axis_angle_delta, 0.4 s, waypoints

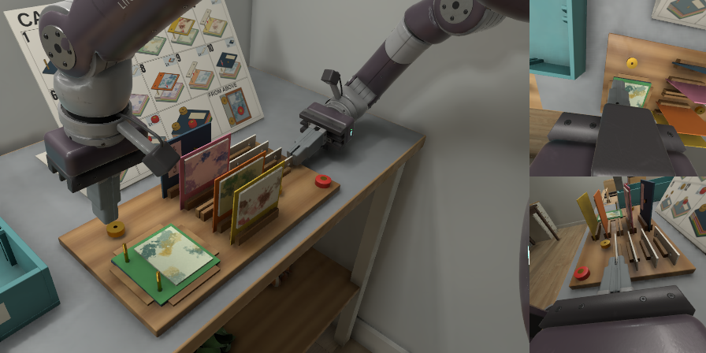R 500 -148 35, 18 95 -27, 98 -19 1, 2. L 601 196 99, 15 -2 -99, -20 -98 -1, 0. Base. Camera 252 455 450, 37 -72 -59, -87 -50 7

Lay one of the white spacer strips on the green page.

right position: 0.0 0.2 0.0; rotation: -0.28 -0.83 -0.49 0.1; gripper: 0.0
left position: 0.0 0.0 0.0
base: 0.0 0.0 0.0
